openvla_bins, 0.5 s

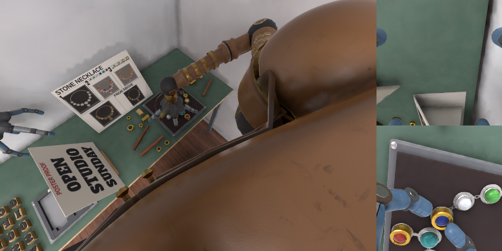R -85 -54 858, -1 40 92, -22 -89 39, 32, tips 0 -26 163, 146 0 158, 0 25 163, -137 0 165. L -761 36 683, 15 26 95, -99 -4 16, 190, tips 0 105 179, 105 0 179, 0 -105 179, -105 0 179. Base. Camera 811, 0 -40 -92

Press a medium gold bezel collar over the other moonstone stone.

108 189 80 128 133 137 45 128 128 128 128 128 128 128 128 128 127 128 127 128 128 128 128 128 128 248 128 128 128 128 128 128 128 128 128 128 128 128 128 128 128
